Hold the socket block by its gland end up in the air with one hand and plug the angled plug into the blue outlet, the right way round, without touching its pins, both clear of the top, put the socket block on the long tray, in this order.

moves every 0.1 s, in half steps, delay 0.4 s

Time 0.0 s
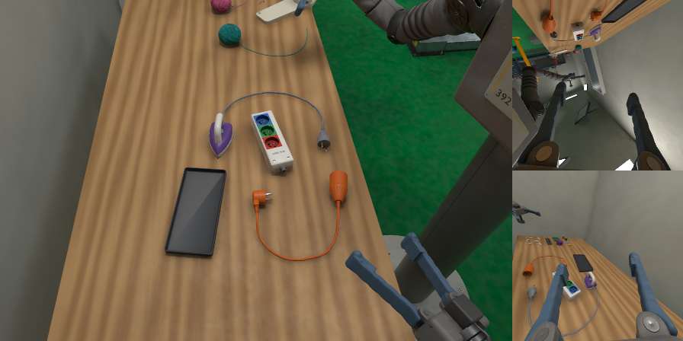C553 R510628486448507415421459545124e608665506 L548641315451507587419460458124e661653248

hold
R494502501501502496500
R489504501500506487500
R479510501500514472500
R467518500498524455466
R464526494495530442500
R464534487492534435500
R473540479489534430500
R481544469486536430500e499490507
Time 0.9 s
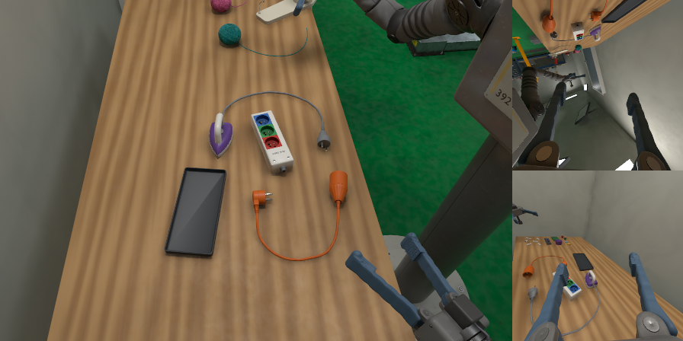C553 R508629486445512418419468549119e608664508 L548641315451507587419460458124e661653248

R489550463485536429500e498492506
R494552457483538431500
R499556453483538431500
R503558451482540432500
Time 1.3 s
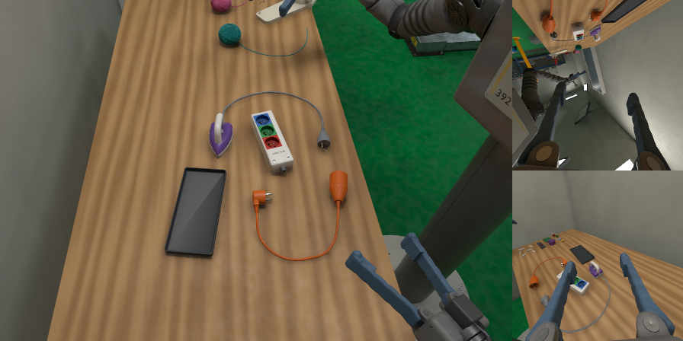C553 R502635484439532428424501565090e608661510 L548641315451507587419460458124e661653248

R507560449482542432500
R508562448482544432500
R511562445484546434500
R509564443484546434500
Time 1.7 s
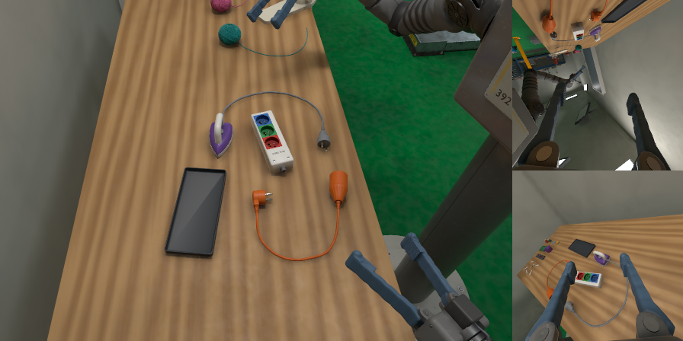C553 R501644476441550437448535578090e607660511 L548641315451507587419460458124e661653248

R510564442485548435500e459486503
R510564442487548433500e450486502
R510564442488550434500
R512564440489550433500
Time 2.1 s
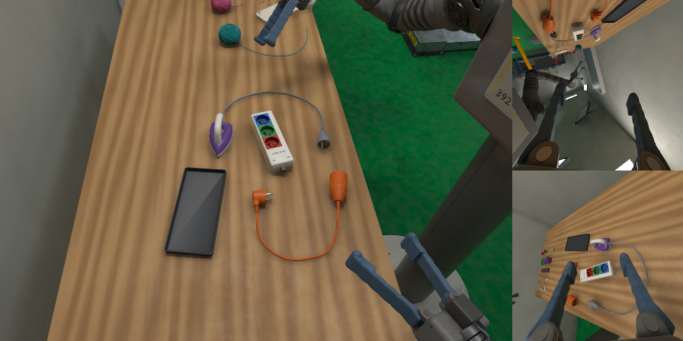C553 R502655467449567446488557581090e604657512 L548641315451507587419460458124e661653248

R510566439492552433500
R510566436493552431500
R508566435496552431500
R506566434496550431500e414492467
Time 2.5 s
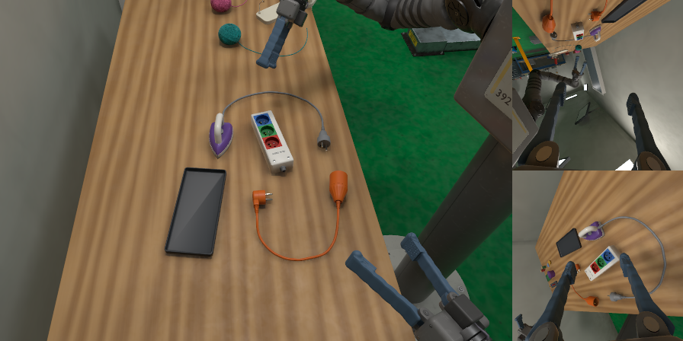C553 R504666457463580453534559573090e595655512 L548641315451507587419460458124e661653248

R503562431499548433500e412500456
R498558432501544434500e414508445
R496546441502536446500
R494534457503526461500
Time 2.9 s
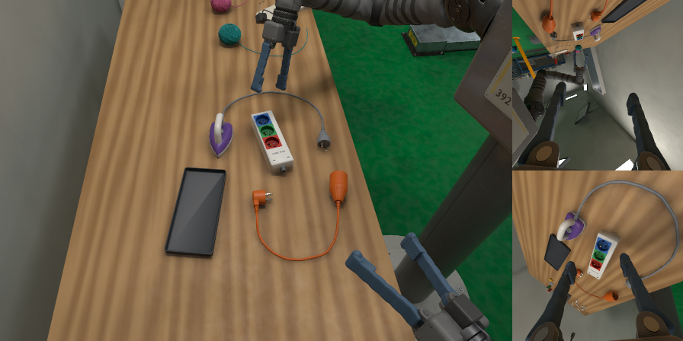C553 R506678446485589458574539555090e582651509 L548641315451507587419460458124e661653248

R497520475502514478500
R500510487500506490500
R499504494
hold
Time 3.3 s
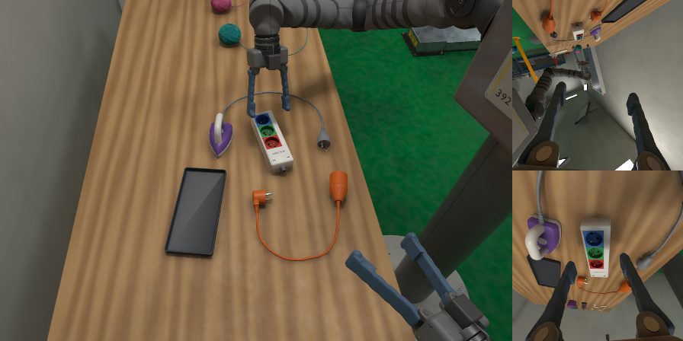C553 R505687435508591460594507533090e568653501 L548641315451507587419460458124e661653248

hold
hold
R502516494
R506532487
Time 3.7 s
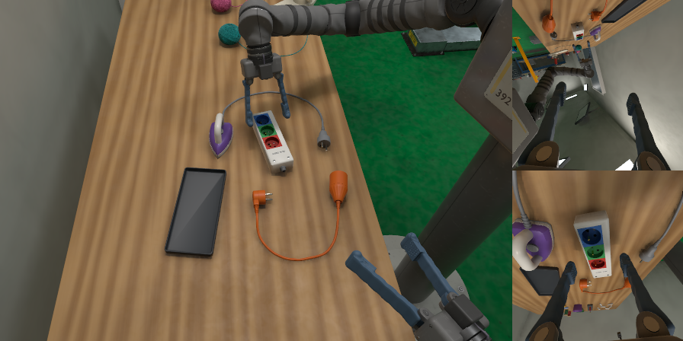C553 R505689433512591460596500529090e567653499 L548641315451507587419460458124e661653248

R510554477500502500500
R512564472
R511564470
R508556473e509520489
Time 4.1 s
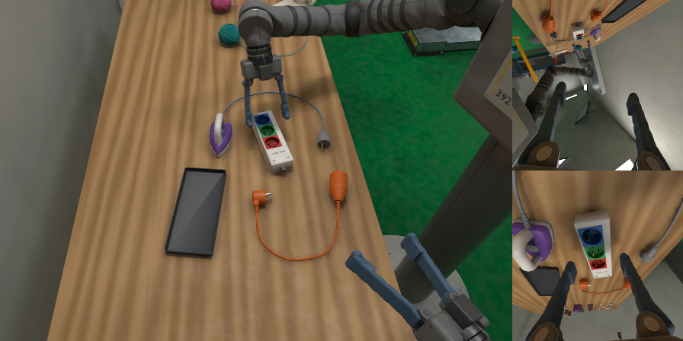C553 R505691432512591459596500529090e567654498 L548641315451507587419460458124e661653248

R504540482e505508497
R503526490
R502512494
R502506497
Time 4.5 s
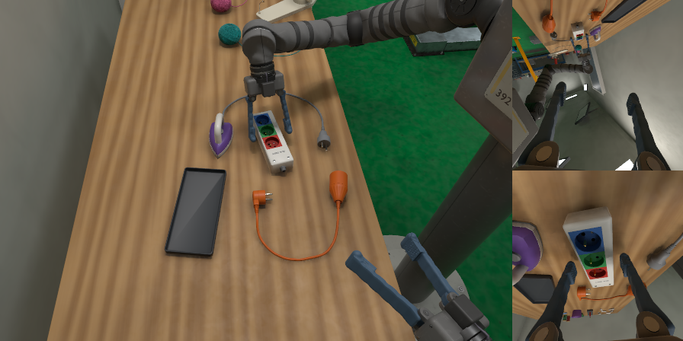C553 R507701427512591459596500528090e569660495 L548641315451507587419460458124e661653248

hold
R500500500500500500460
R500500500500500500460
R500500500500500500460
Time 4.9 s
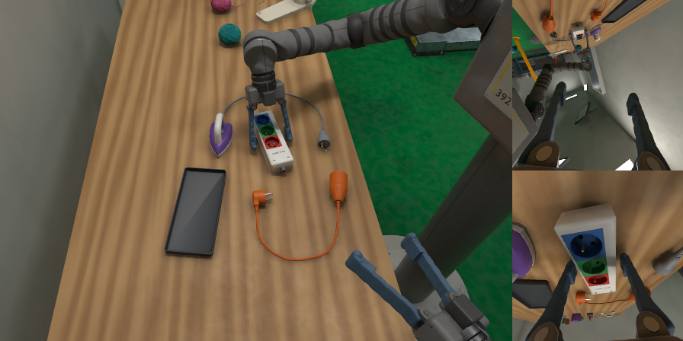C553 R508705426512591459596500528090e570660495 L548641315451507587419460458124e661653248

hold
R500500500500500500460
R500500500500500500490
R500500500500500500490
R500500500500500500490
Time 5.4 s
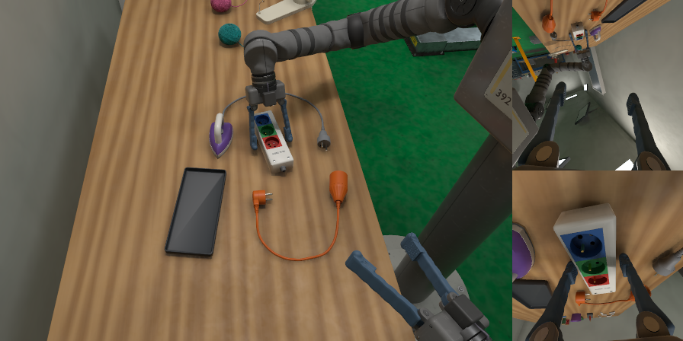C553 R508705426512591459596500528066e570660495 L548641315451507587419460458124e661653248

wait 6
R500488497 L498502499496500502500
R501474493 L495504496492500504500
R503450480498500499500 L490508490484502508500
R507430462498500496500 L484512485474502513500
R509412433494502488500 L479516481462504519500
R513406406492504481500 L476518479452504526460
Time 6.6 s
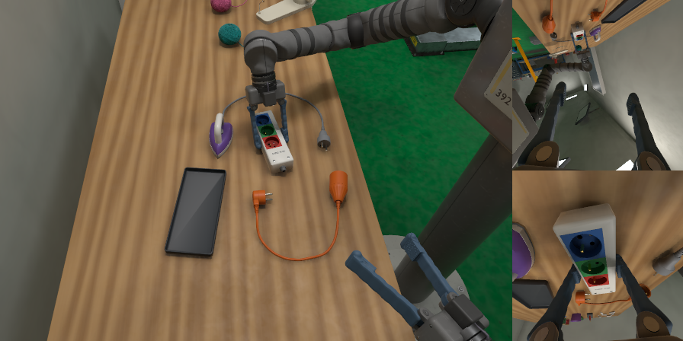C553 R508704425512591459596500528063e569660495 L548642315451508587419458458124e661652248

R516414383487504474500e433506424 L475518477445504528460
R517424368485504473500 L476520476445502528460
R519436360484504472500e439512403 L476518476445502528500
R519446354484504472500e443508401 L477518477446504526467
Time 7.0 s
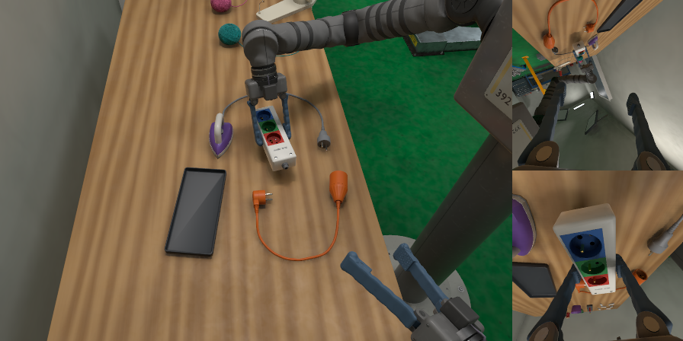C553 R509690416516589457596496527063e562657491 L545644312451520585423443470124e657649246

R520454352484506472500e453514394 L478516480450504524500
R518462351484506472500e462520383 L479516481453504524500
R519466350485506473500e473524376 L481514479457502522500
R518472348485506473500 L479512478461502520500
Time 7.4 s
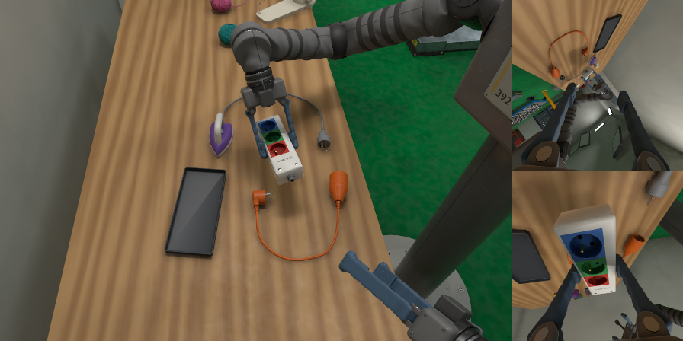C553 R512679392529582450595482526063e551659476 L540647308448538577434425493084e654643243

R518476348485506473500 L478514480466502517500
R518480348487506474500 L478512480472500513500
R519484347487504477500 L479514481483500509500
R518488348488504480500e508506371 L479512481
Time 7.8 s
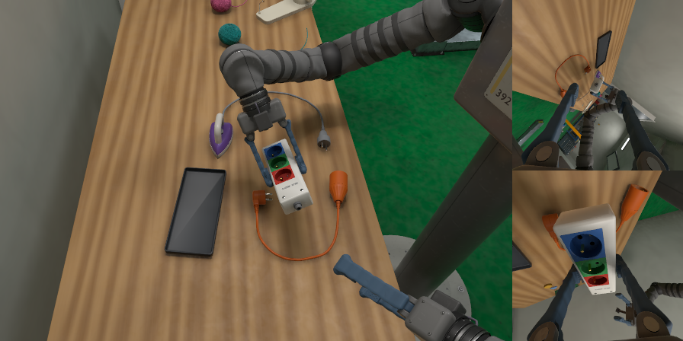C553 R515673367541571443591468525063e545662455 L537650305444550566445418515077e652639242

R515490359489504481500 L481514482
R514494376491506485500 L481512485
R510496406 L486510489
R507500437 L489506491
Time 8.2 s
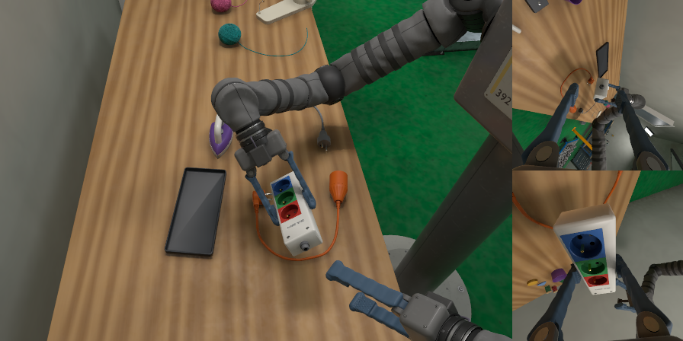C553 R519670341549560437586457526063e544663433 L533652301441554560450417526077e650638242

R500500467497502500500
R500500487
hold
hold
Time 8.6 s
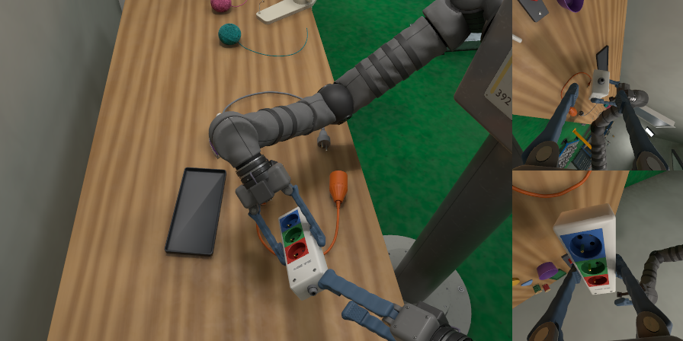C553 R521669323552555434584452526063e545662418 L530654299441554560450417526077e648638242

L490510510
L479520524
L463534540
L454540548
L456540546
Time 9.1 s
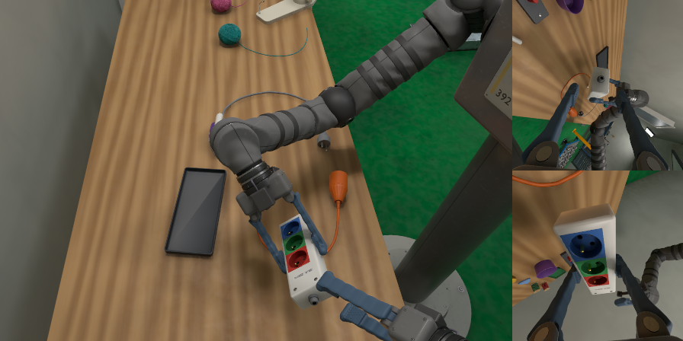C553 R521669321551554434584452526063e546662417 L530654299441554560450417526077e648639242

L462534539500498500500
L473524527
L484516518
L491510508
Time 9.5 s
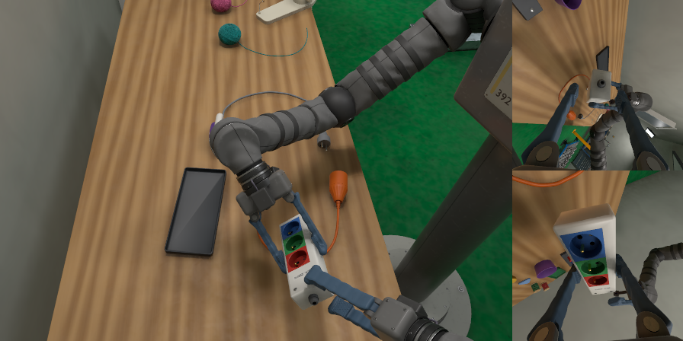C553 R521669321551554434584452526063e546662417 L524660305441554560450417526077e640643246

L496504505
hold
L500500500500500500460
L500500500500500500460
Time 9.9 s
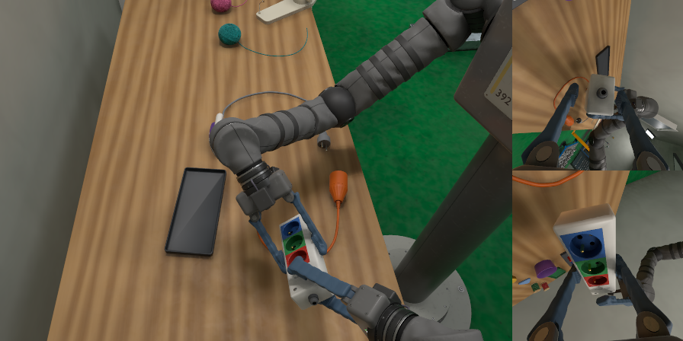C553 R521669321551554434584452526063e546662417 L519664310441554560450417525077e637645248

L500500500500500500460
hold
L500500500500500500460
L500500500500500500490
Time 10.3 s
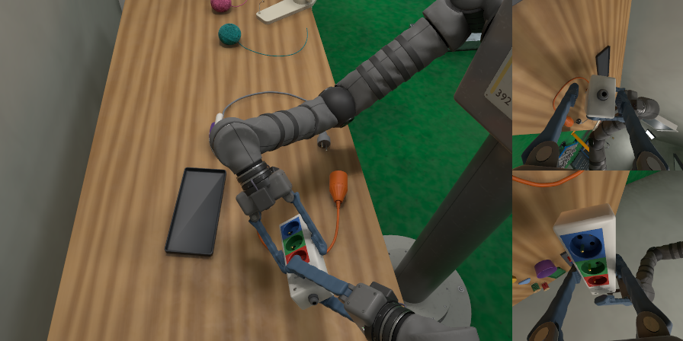C553 R521669321551554434584452526063e546662417 L519664310441554560450417525077e636645248

L500500500500500500490
L500500500500500500490
hold
hold
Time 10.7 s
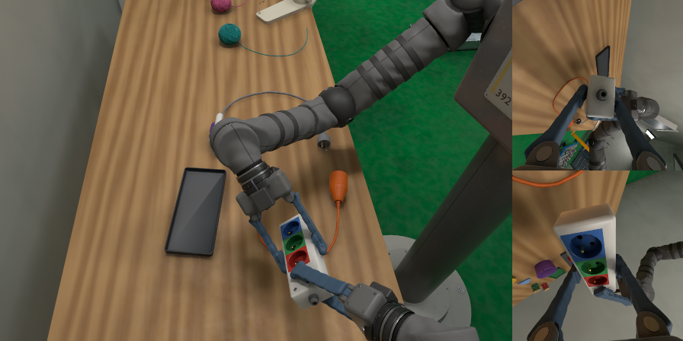C553 R521669321552554434584452526063e546662417 L519664310440554560450417525041e636645248

hold
hold
R500500500500500500527
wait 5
R496498505
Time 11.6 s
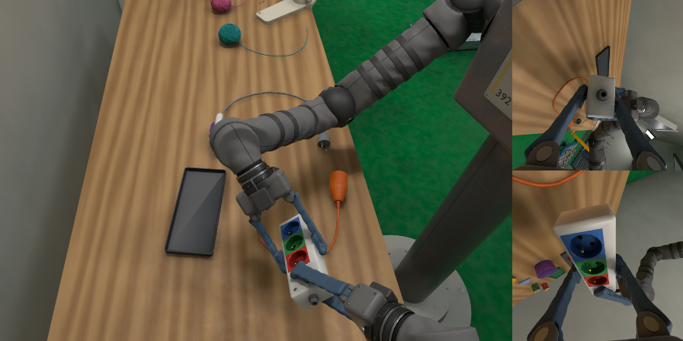C553 R521669321552554434584452526063e546662417 L519664310440554560450417525041e636645248

R490490513
R479478527
R464462545
R455464566507500501460
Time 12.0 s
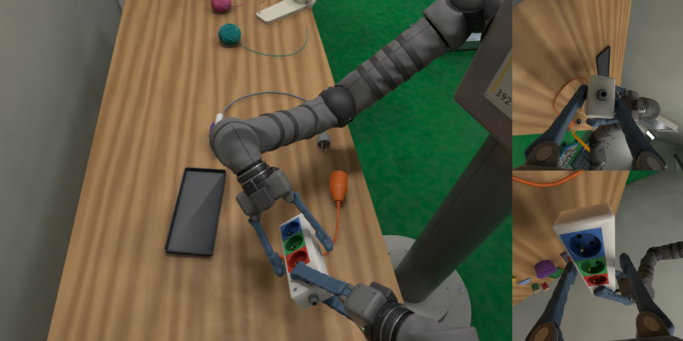C553 R521669321552554434584452526090e546662417 L519664310441554559450417525041e636645248

R450480586521500506460
R451508594537500511460
R453534595550500517460e452430561
R453554595558498520472e451418556
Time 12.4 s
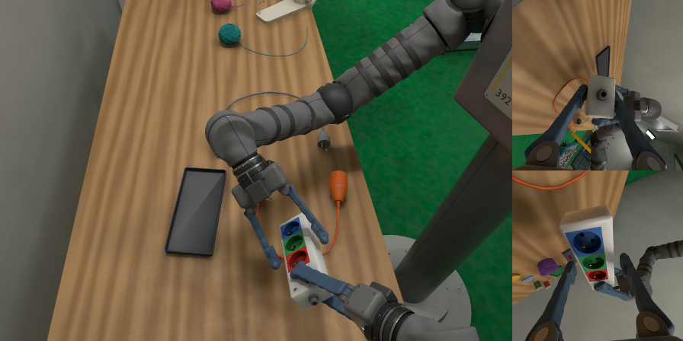C553 R517665326551554434584452526090e542658421 L519664310440554560450417525041e636645248

R452566592560496524500e453410547
R448570591559492526500e460412532
R446572590557488527500e468416515
R446570587553486527500e475428503
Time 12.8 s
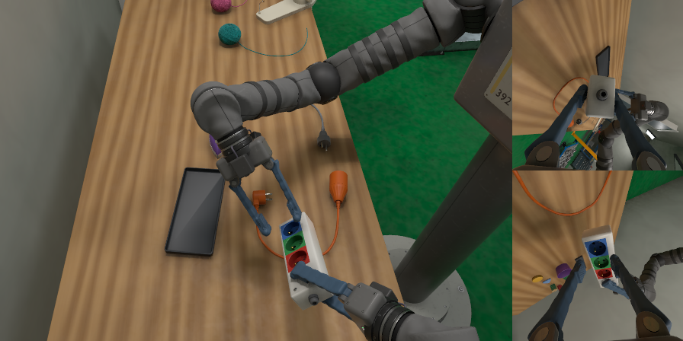C553 R509667341547571447587454516050e534647432 L519664310440554560450417525041e636645248

R451566584547484524500e481444498
R459556572536486519500e488460499
R472542552521490512500e493476502
R484526530511494506500e496488505
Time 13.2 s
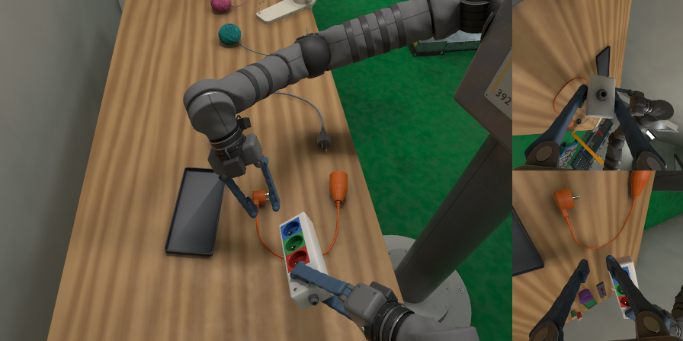C553 R500679357537590477593464506036e528633436 L519664310440554559450417525041e636645248

R493512515
hold
hold
hold
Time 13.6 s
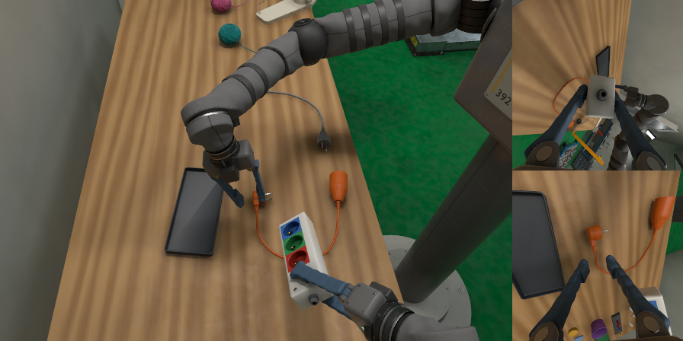C553 R493688368528596498596472507036e526628436 L519664310440554559450417525041e636645248

R503516502
R509530505
R516550505
R518558504
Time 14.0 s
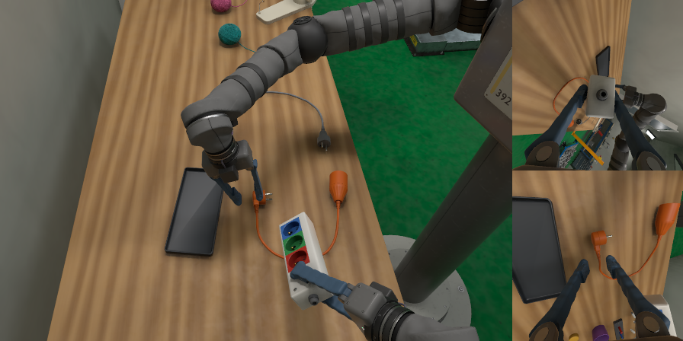C553 R493689369527596499596473507036e526628437 L519664310440554559450417525041e636645248

R519558502
R514550501
R512536501
R506524499
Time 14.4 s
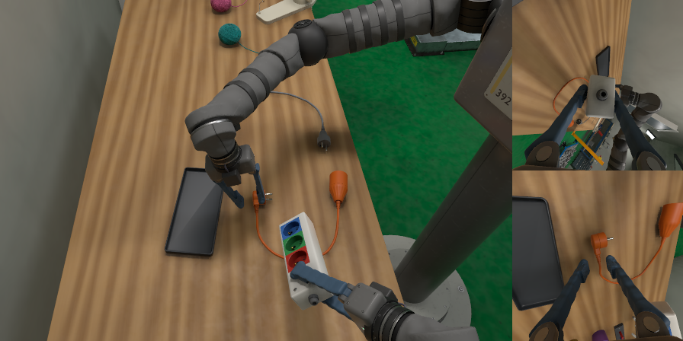C553 R495696370528596499596473507036e527632438 L519664310440554560450417525041e636645248

hold
hold
hold
R500500500499500502464
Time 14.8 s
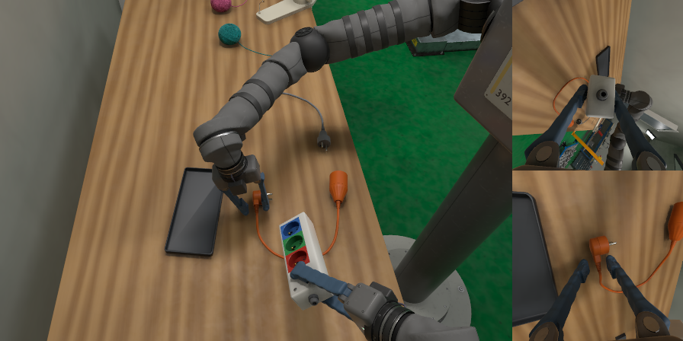C553 R497703370527596499596473507036e529636438 L519664310440554559450417525041e636645248

hold
hold
hold
hold
hold
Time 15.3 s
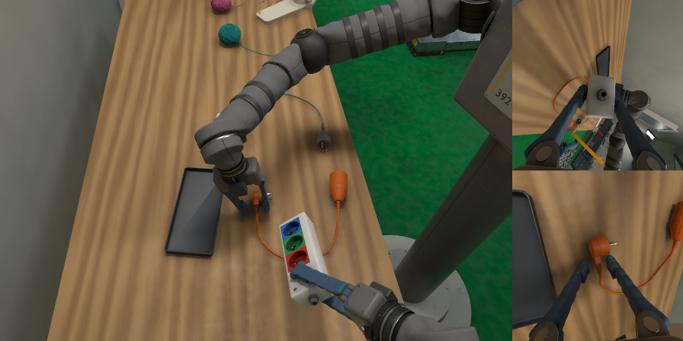C553 R497704370527596498596473507036e529637439 L519664310440554559450417525041e636645248

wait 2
R500490503
R499474504 L500498500502500501500
R498448509497496500500 L500498503506498502500
R498426509489490501500 L499500504509498505500
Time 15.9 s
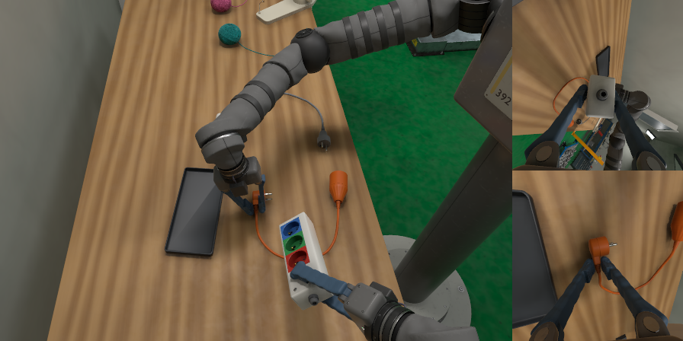C553 R497704370527596498596473507013e529637439 L519664310440554559450417525041e636645248

R497410508472476503500 L498500506513496506500
R496402502453464504500 L497500508515496507500
R497406498442454505500 L495500506515496507500
R499412494438450507500 L495502506515498507500
